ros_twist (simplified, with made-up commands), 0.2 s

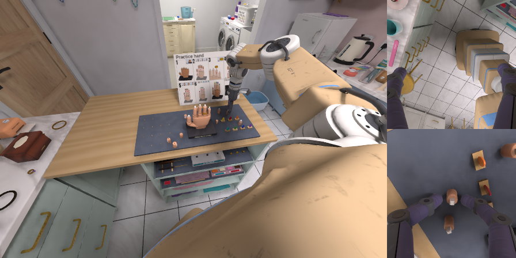R 398 -597 43, -1 0 -100, -63 78 1, 25, tips 0 -21 146, 0 21 147. L 305 298 336, 0 0 -100, 0 -100 0, 126, tips 0 75 146, 0 -74 147. Base. Head -40 48. Camera 80 -52 537, 51 -43 -74, -65 -76 0

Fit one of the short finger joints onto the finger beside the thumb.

right_twist: {linear: {x: 0.001, y: 0.002, z: -0.048}, angular: {x: 0.00, y: 0.00, z: 0.00}}
right_gripper: {position: 0.016}
right_thumb: {thumb_x: 0.000, thumb_y: 0.016, thumb_z: 0.000}
right_index: {index_x: 0.000, index_y: -0.015, index_z: 0.000}
left_twist: {linear: {x: 0.000, y: 0.000, z: 0.000}, angular: {x: 0.00, y: 0.00, z: 0.00}}
left_gripper: {position: 0.126}
left_thumb: {thumb_x: 0.000, thumb_y: 0.000, thumb_z: 0.000}
left_index: {index_x: 0.000, index_y: 0.000, index_z: 0.000}
cmd_vel: {linear: {x: 0.000, y: 0.000}, angular: {z: 0.00}}
head: {pan: 0.00, tilt: 0.00}
